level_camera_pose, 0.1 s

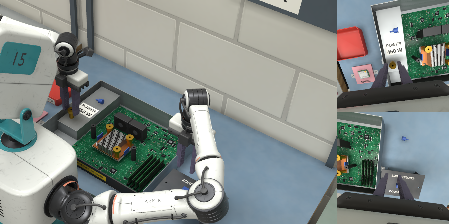R 137 1165 1077, 0 100 0, 83 0 -56, 34. L -246 1192 1335, 0 100 0, 82 0 -58, 35. Base. Camera 1265, 5 66 75, 100 -7 0
R534791519500600500583500444034 L439798584500600500582500442035 B500500500

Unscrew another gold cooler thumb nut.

L439796584500600500570500429040
